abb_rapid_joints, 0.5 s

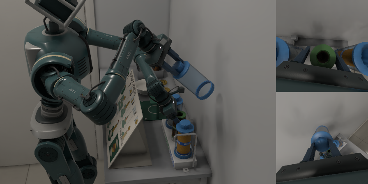R joints 103 61 -67 120 75 -90 -83, 486 -244 500, 72 4 -69, -43 -75 -50, 43. L joints 76 0 -100 75 -136 68 81, 552 -85 139, 57 -7 -82, -13 -99 -1, 77. Torso joints 483. Base. Camera 267 -1341 1070, 6 85 -52, 100 -8 -1
T_ROB_R: MoveAbsJ [103.4,60.6,-66.8,119.7,74.9,-90.2,-82.8], vmax, fine, tool0;
T_ROB_R: g_MoveTo 42.8;
T_ROB_L: MoveAbsJ [76.2,0.1,-100.0,74.9,-136.4,68.1,80.7], vmax, fine, tool0;
T_ROB_L: g_MoveTo 77.1;
Set_torso [483.5];
Set_base [0.0,0.0,0.0];

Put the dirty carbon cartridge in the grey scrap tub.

T_ROB_R: MoveAbsJ [103.4,60.7,-66.8,119.8,74.8,-90.2,-82.7], vmax, fine, tool0;
T_ROB_R: g_MoveTo 31.8;
T_ROB_L: MoveAbsJ [75.9,0.2,-99.9,74.7,-136.7,67.5,80.9], vmax, fine, tool0;
T_ROB_L: g_MoveTo 49.2;
Set_base [-0.1,0.0,0.0];
